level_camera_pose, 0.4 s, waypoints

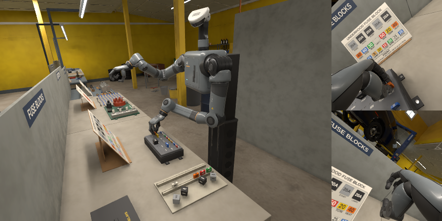R -367 191 1219, -38 92 -12, -88 -40 -25, 13, tips 17 26 108, 26 67 109, 6 44 75, -13 41 67. L -113 546 1097, -5 100 -2, 89 6 45, 2, tips 16 -37 122, 24 -55 125, 6 -55 124, -14 -43 56. Base. Camera 626, -2 33 94, 100 6 0
R408548555462592488412460475013t500500500i500500500m500500500r500500500 L472637524495600498589506545002t500500500i500500500m500500500r500500500 B500500500

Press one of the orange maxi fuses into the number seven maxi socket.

R408548555462592488412460475014 L472639524496600498588505546000t508457472i498526486m500523485
